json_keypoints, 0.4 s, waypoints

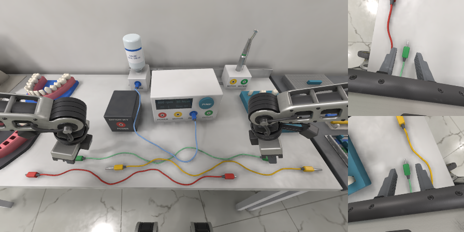R 324 -307 49, -11 -49 -87, -97 22 0, 40. L 321 315 50, 0 42 -91, 100 0 0, 39. Base. Head 0 50. Camera 117 0 482, 64 0 -77, 0 -100 0
{"right": {"points": [337.1, -248.9, 153.0, 353.4, -313.9, 49.0, 294.9, -300.5, 48.7]}, "left": {"points": [321.7, 264.0, 158.7, 351.0, 315.0, 50.0, 292.0, 314.8, 50.0]}, "base": [0.0, 0.0, 0.000], "head": [0.001, 0.879]}

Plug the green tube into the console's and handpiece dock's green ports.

{"right": {"points": [340.1, -251.5, 122.4, 355.0, -315.6, 17.7, 296.6, -301.8, 18.1]}, "left": {"points": [323.5, 266.7, 126.3, 352.8, 317.5, 17.6, 293.8, 317.4, 17.6]}, "base": [0.1, 0.0, 0.000]}
